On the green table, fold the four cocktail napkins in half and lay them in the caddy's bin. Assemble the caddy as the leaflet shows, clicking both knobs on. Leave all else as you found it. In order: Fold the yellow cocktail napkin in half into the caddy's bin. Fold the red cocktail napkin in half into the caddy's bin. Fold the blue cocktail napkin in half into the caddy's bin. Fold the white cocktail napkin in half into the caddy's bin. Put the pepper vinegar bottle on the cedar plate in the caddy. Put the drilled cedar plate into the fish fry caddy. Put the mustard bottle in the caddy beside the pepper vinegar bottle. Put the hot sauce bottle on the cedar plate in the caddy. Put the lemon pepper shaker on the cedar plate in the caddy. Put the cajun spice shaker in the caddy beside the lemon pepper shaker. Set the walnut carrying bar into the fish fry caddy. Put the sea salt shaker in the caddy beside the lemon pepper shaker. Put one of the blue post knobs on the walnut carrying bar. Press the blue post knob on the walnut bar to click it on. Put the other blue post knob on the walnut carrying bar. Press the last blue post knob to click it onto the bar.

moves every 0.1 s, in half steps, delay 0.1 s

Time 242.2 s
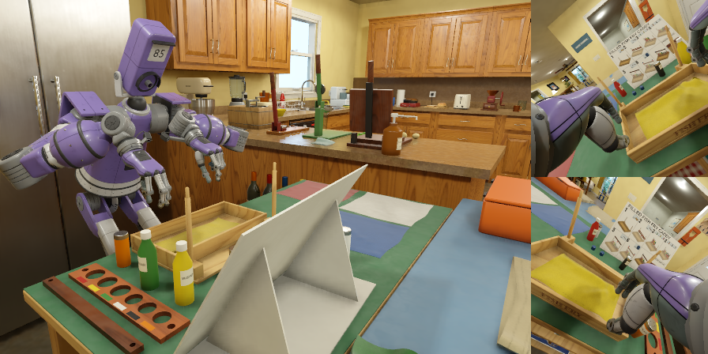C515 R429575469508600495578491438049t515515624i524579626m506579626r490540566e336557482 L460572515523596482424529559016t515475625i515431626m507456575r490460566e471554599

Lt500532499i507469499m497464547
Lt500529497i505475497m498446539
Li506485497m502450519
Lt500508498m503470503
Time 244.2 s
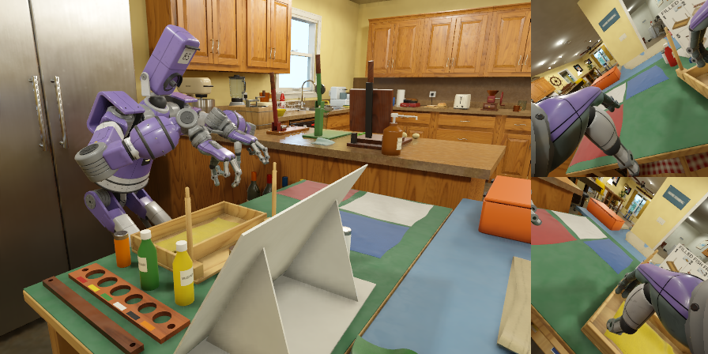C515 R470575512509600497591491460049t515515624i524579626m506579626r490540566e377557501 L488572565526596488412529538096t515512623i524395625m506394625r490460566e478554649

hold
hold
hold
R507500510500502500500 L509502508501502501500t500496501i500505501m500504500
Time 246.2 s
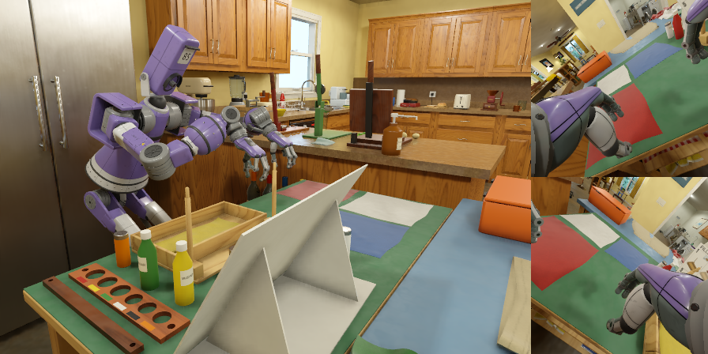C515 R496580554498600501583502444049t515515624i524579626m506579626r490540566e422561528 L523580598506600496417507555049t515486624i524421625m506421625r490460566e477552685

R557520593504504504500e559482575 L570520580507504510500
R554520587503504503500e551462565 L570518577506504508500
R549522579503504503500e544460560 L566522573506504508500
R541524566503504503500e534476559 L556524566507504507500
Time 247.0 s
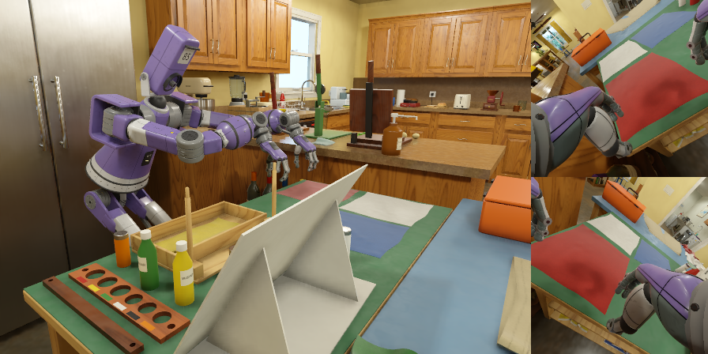C515 R513589584492600505578509439049t515515624i524579626m506579626r490540566e437554553 L546590625494600505421492561050t515486624i524421625m506421625r490460566e476551687

R504526507503502500500e501500504 L506524506503502503500
R501530504e500496497 L503528503
R501532499 L501534501
R500536500 L500538500
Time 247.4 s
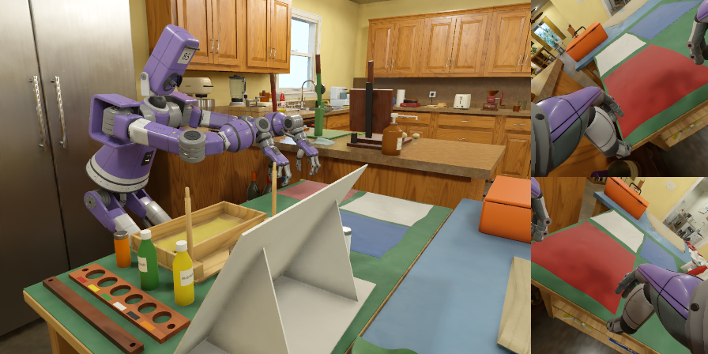C515 R514595585492599507578510438049t515515624i524579626m506579626r490540566e437554554 L547595626492599506422490562050t515486624i524421625m506421625r490460566e476553686

R500534500 L500534500
R500522500500500500500 L500522500
hold
hold
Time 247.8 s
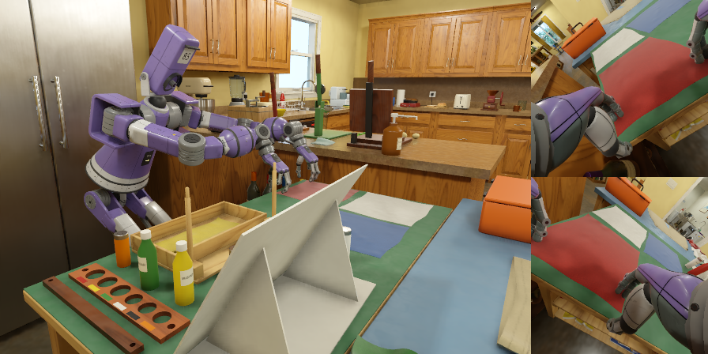C515 R515601585492599507578510438049t515515624i524579626m506579626r490540566e437557554 L547601626492599506422490562050t515486624i524421625m506421625r490460566e476555686

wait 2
R500502500 L500502500
R500504500 L500504500
R499506501 L500506500
R494506506 L496506504
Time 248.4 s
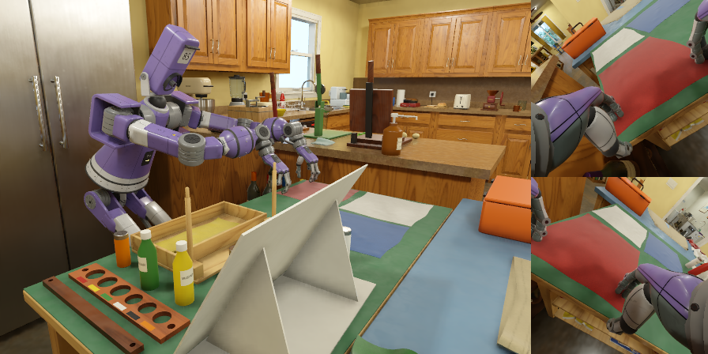C515 R514601585492599507578510438049t515515624i524579626m506579625r490540566e437557554 L547601626492599506422490562050t515486624i524421625m506421625r490460566e475555686

R486506511 L486506511
R479506516 L479506516
R476506519m501497500 L476506519
R476504519m501495500 L478506520i500505500
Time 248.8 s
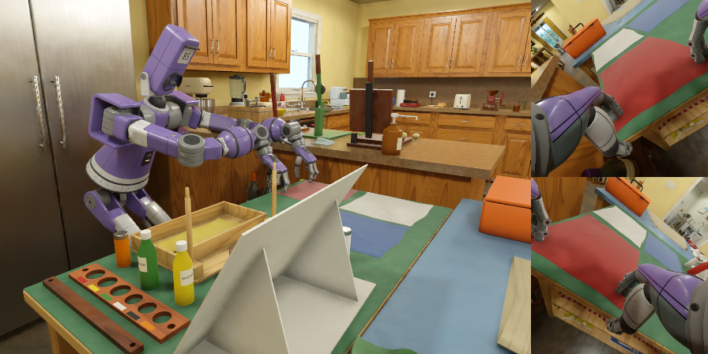C515 R512601587493600506578509438051t515515624i524579626m506583626r490540566e436559553 L544601628493600506422491562052t515486624i524417626m506421625r490460566e474556691

R476504519m500494499 L478504520i500506500
R478504520 L478504520i499507500
R478502520m500496499 L476504519
R482502516m500499500 L482504516i499506499
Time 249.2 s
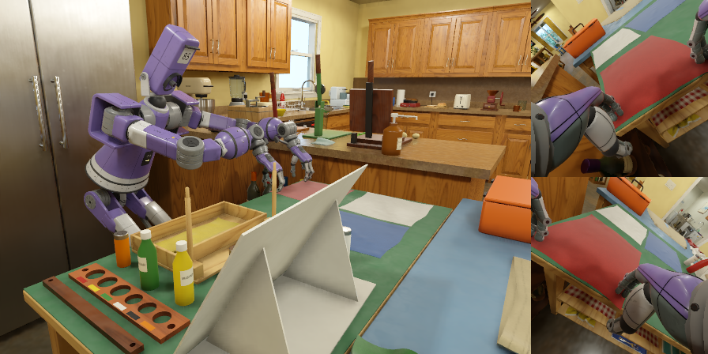C515 R507601591493600506578510438050t515515624i524581626m506578625r490540566e435560553 L540601632493600506422491562050t515486624i524419626m506421625r490460566e471556697

Rm500501501
Rm500502501 L496504504
Ri499497499 Li500499500
Ri499496500 Li501497501
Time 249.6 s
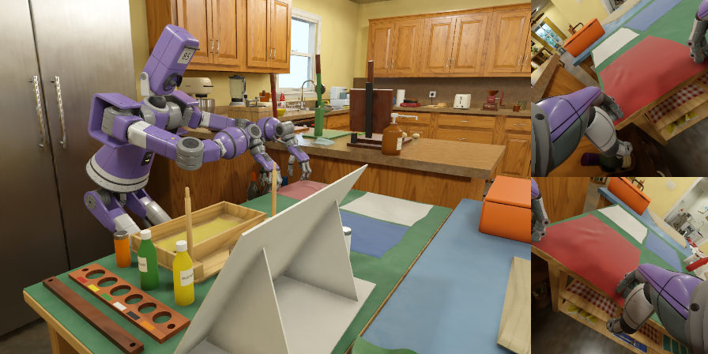C515 R506601592493600506578510438050t515515624i524581626m507578625r490540566e435561553 L538601633493600506422491562048t515486624i523424625m506420625r490460566e470556698

R503500497 L503500497
R511494491i500499500 L511494491501500504500i500498500m500502500
R518494484m500501500 L518494484
R521502484i500501500 L521502481i500499500
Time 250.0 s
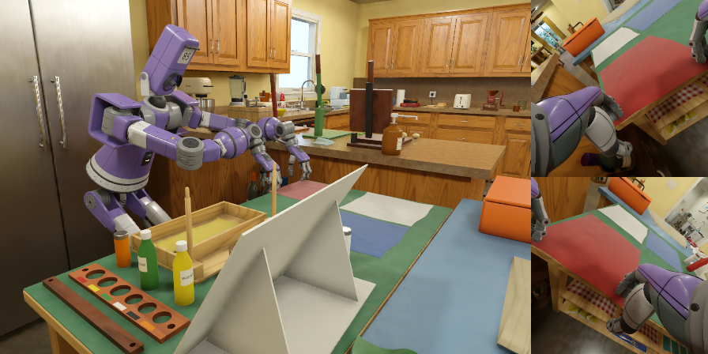C515 R507601591492599506578510438049t515515624i523578625m507579625r490540566e435560553 L540601632491599506422489562049t515486624i524421625m506421625r490460566e472556695

R515506487 L515508487
R508504494i500501500 L508506494m500499500
R503502497
hold
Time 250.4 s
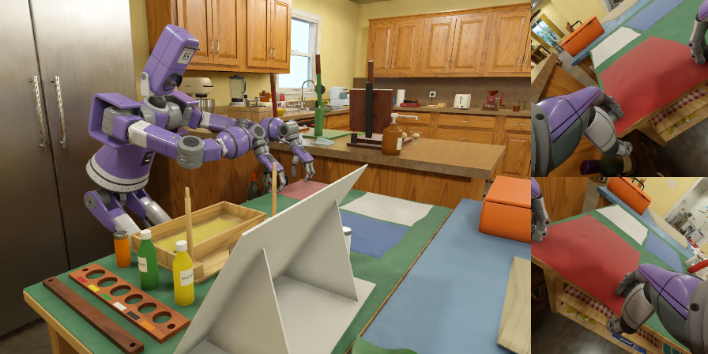C515 R510601589492599507578510438049t515515624i523578625m507579625r490540566e436560553 L542601630491599507422489562048t515486624i524423625m506422625r490460566e473556692

Li500497500
hold
Ri501501500 Li500496500m500498500
R501502499
Rm499502500 Lm500497501
Ri500501501m499502501 Li500496501
R501502499i500502501
Rm500502501
R501504499
hold
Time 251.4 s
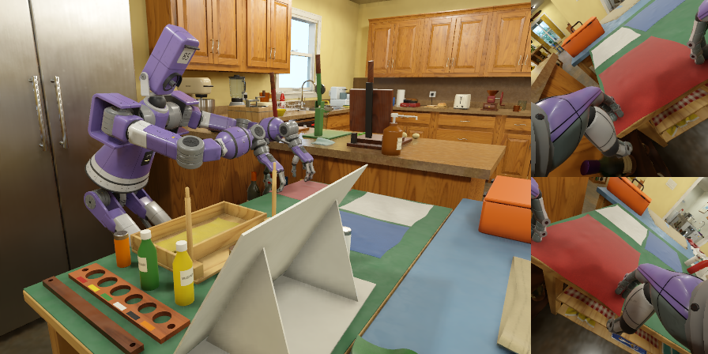C515 R510601589492600506578510438049t515515624i524578626m506579625r490540566e436560553 L542601630491599506422489562050t515486624i523421626m506420625r490460566e473556692

R501506499 L500506500
R501506499500500503500 Li501496500m501498500
Ri500503499
hold
R499508499m501503500 L501508499
Ri500502500
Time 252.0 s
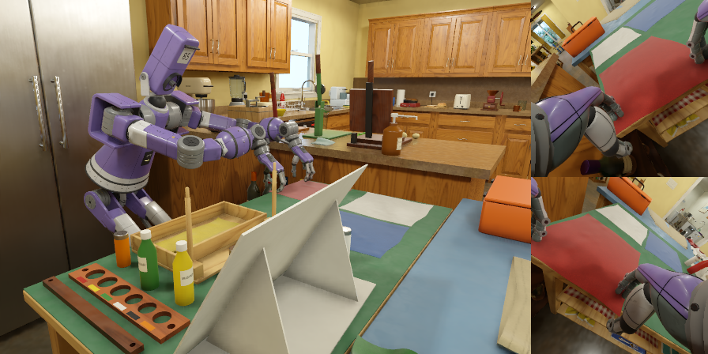C515 R510601589492599506578510438049t515515624i524580625m506578625r490540566e436559553 L542601630491599506422489562050t515486624i524421626m507420625r490460566e473556692

R500506500 L500508500i500496500
R497506503 L496506501m499499501
R492506506 L492506506
R489506509m500502501 L489508509i500496500
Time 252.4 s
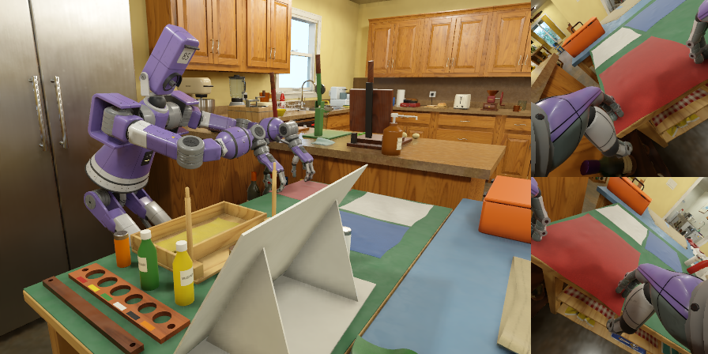C515 R509601589492599506578510438051t515515624i524582625m506580625r490540566e436560553 L542601630492599506422490562051t515486624i524420625m506419625r490460566e473556693

R487506510i499498501 L487508510m500501500
R487506510m500498501 L486508511i500502500m500503500
R487508510i500498500m500495500 L486508511i500504500m500505500
Rm499492500 Lm500506500
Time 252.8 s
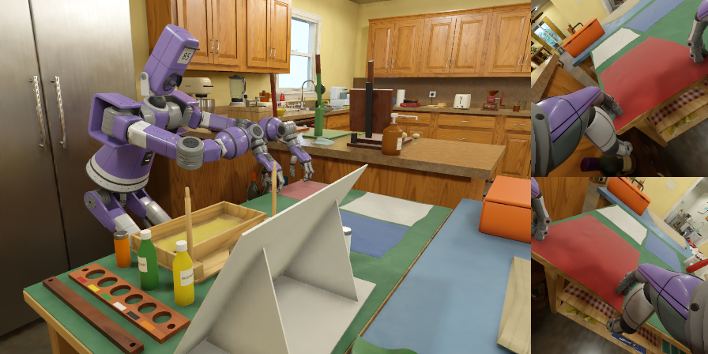C515 R507601590492600506578509438054t515515624i523581626m507587626r490540566e435560553 L540601632492600506422490562054t515486624i524418625m506416626r490460566e471556696

R493508507m499491500 L494506506m500507499
Rm499490500 Lm500508499
Rm499490500 Lm500507499
Rm499491499 Lm500503500
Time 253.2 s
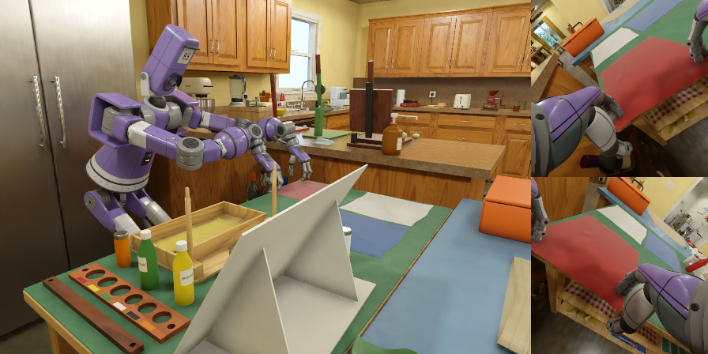C515 R507601591492600505578509438051t515515624i524580625m506582626r490540566e435561553 L539601632492599506422490562049t515486624i524420625m506422625r490460566e471556697

Rm500492499 Lm500498500
hold
Rm501500500 Lm500497500
Rm500504500 L500506503i500502500
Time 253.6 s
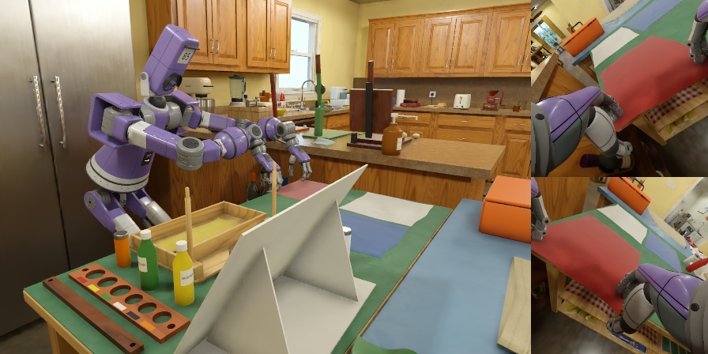C515 R506601591492600506578510438048t515515624i524581625m506574625r490540566e435561553 L539601633492599506422490562050t515486624i524419625m506422625r490460566e471556697

Ri500498500m500505500
Li499503500
R497506503 L496506504
R494508506 L493508507
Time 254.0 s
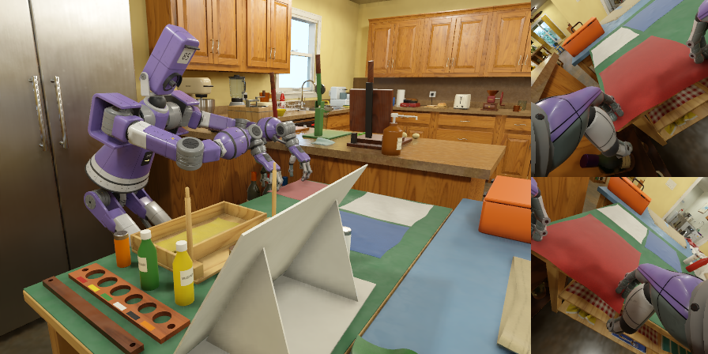C515 R506601591492599506578510438050t515515624i524580625m506579625r490540566e435561553 L539601632492599506422490562050t515486624i524420625m506421625r490460566e471556697

R493506507i500497500 L490508510
R492506509 L489508511i500505500
R492506509 L490508510
Ri500494500 Li500507500
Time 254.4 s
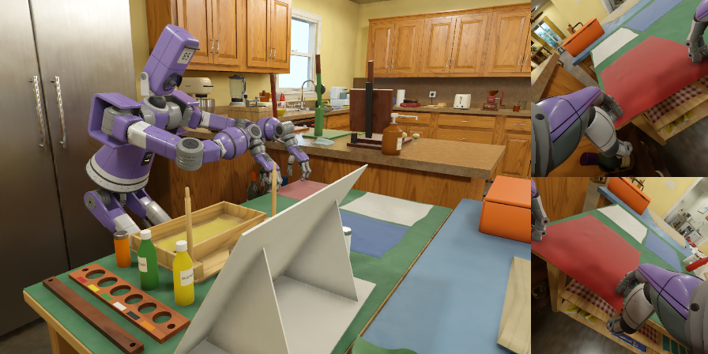C515 R506601592492600506578510438051t515515624i524582625m506579625r490540566e435561553 L538601634492600506422490562051t515486624i524417626m506421625r490460566e470556699

hold
Ri500493500 Li499508499
hold
Ri499492500 Li499508499
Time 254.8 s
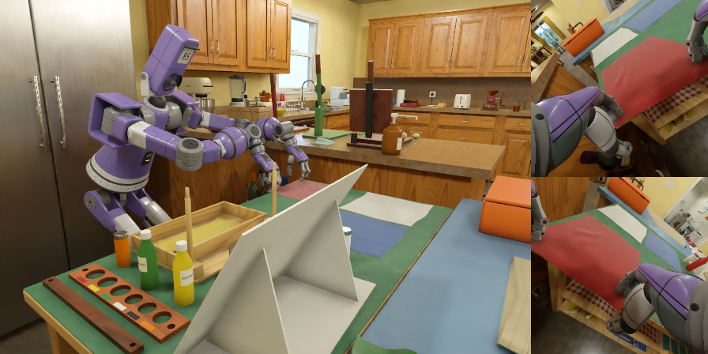C515 R505601592492600506578510438050t515515624i524581625m506579625r490540566e435561553 L537601634492599506422490562050t515486624i524421625m506421625r490460566e470556699

R499506504500498500500 L497504503500500500500
R497502506497498497500 L497502503497500497500i500503500
R497500506494500494500 L497498503496500493500i500498501m500501501
R499496504494500492500i500497500 L497494503494500492500i501495501
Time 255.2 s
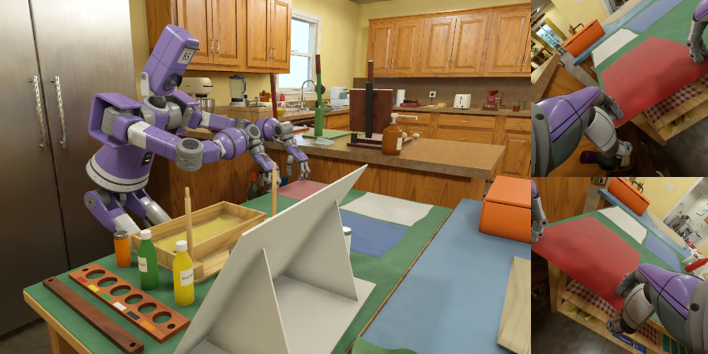C515 R505601593495600504578506438047t515515624i523574625m506579625r490540566e435562553 L537602634494600504422493562048t515486624i523426625m506420625r490460566e469557701

R499492504491500489500i500503500 L499492501491500489500
R499490501490500487500i500505500 L500492500489500486500
R499490504487498485500 L500492500487500485500
R500492503487500482500 L499492501486500483500i500499500
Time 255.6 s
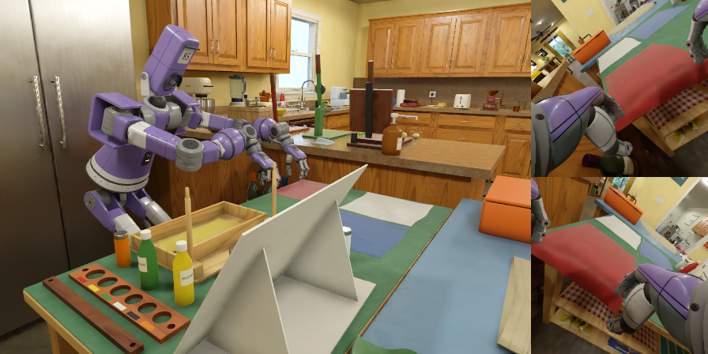C515 R505600593504600497578495438049t515515624i523578625m506579625r490540566e435562552 L537600634504600497422505562049t515486624i524421626m506421626r490460566e466557706

R499494504486500480500 L497494500484500482500
R497498503483500480500 L499498499484500479500
R499502501481500479500 L500500500483500477500
R501502501483500477500 L500502500483500477500
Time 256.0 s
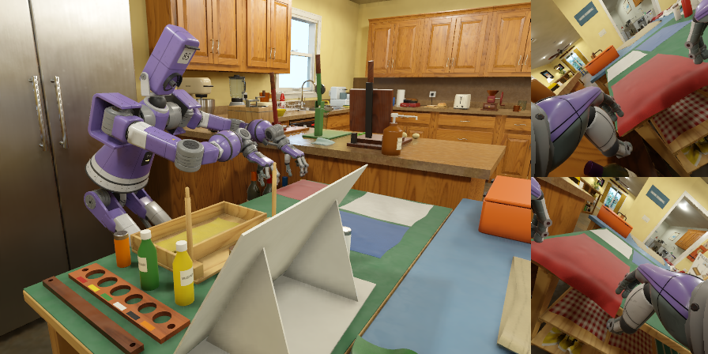C515 R506599593518597485576476440049t515515624i523579625m506579625r490540566e434563553 L537599634518597486424523561050t515486624i524421626m506421626r490460566e461558712

R500504500483500477500e501500501 L500504500481500479500
R500506500484500479500 L500506500481500479500
R503512497484500482500 L504512499484500482500
R507520496486500483500 L506520494487502482500
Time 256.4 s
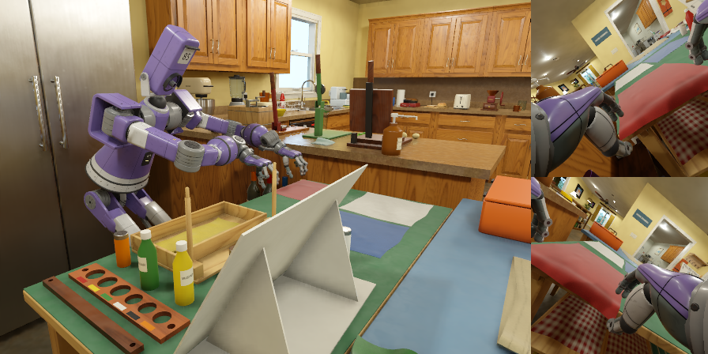C515 R506600592533591474571458444049t515515624i523579625m506579625r490540566e434563553 L538600633532591474429541557050t515486624i524421626m506421626r490460566e457560716

R513524490490500487500 L511524491489500486500
R517522486494500492500 L515524487493500490500
R521516481496500496500 L523516483
R522510480 L524510481
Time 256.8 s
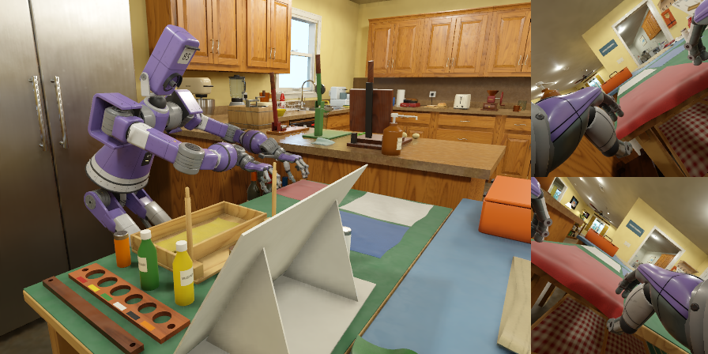C515 R510604590539587469568450446049t515515624i523579625m506579625r490540566e434565554 L542604630539587469432549555050t515486624i524421626m506421626r490460566e456566713

R518504484 L520504483
R510500493
hold
hold
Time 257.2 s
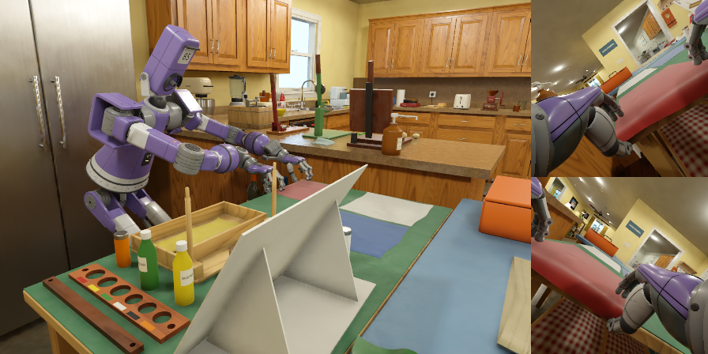C515 R512604588539587469568450446049t515515624i523579625m506579625r490540566e434565554 L544604628539587469432549555050t515486624i524421626m506421626r490460566e458567710

hold
hold
hold
R500498500
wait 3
L503498500
R501498499 L503496500
